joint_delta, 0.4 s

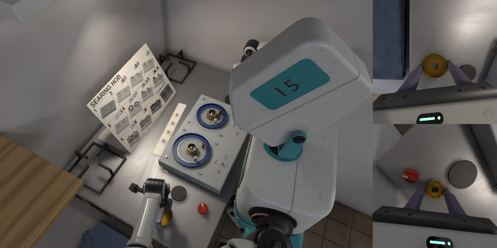R joints 86 113 -103 107 -94 74 -132, 236 -581 17, 0 0 -100, 80 61 0, 59. L joints 100 41 -117 118 -94 68 -96, 380 166 17, 0 0 -100, 13 -99 0, 78. Torso joints 383. Base. Camera 184 416 1032, 20 -55 -81, -94 -33 -1

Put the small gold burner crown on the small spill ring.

R501506565545512565576490 L500500500500500500500490 B500500500
